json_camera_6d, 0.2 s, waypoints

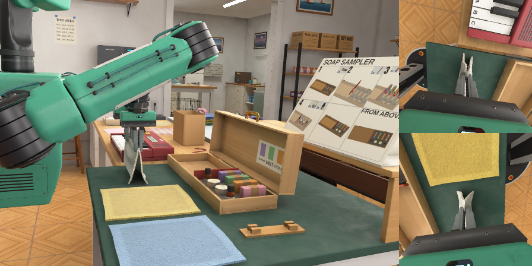R -203 49 1157, -3 98 18, -94 3 -35, 4. L -263 18 1311, -3 98 17, 94 -3 35, 5. Base. Camera 379, 5 -98 -17
{"right": {"position": [-0.203, 0.049, 1.157], "rotation": [0.350, 0.183, -0.919, -0.936, 0.034, -0.350], "gripper": 0.004}, "left": {"position": [-0.263, 0.018, 1.311], "rotation": [-0.346, -0.174, 0.922, 0.938, -0.030, 0.346], "gripper": 0.005}, "base": [0.000, 0.000, 0.000]}

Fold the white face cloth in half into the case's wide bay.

{"right": {"position": [-0.193, 0.028, 1.155], "rotation": [0.354, 0.183, -0.917, -0.934, 0.025, -0.356], "gripper": 0.002}, "left": {"position": [-0.253, -0.003, 1.310], "rotation": [-0.345, -0.176, 0.922, 0.938, -0.024, 0.346], "gripper": 0.004}, "base": [0.000, 0.000, 0.000]}
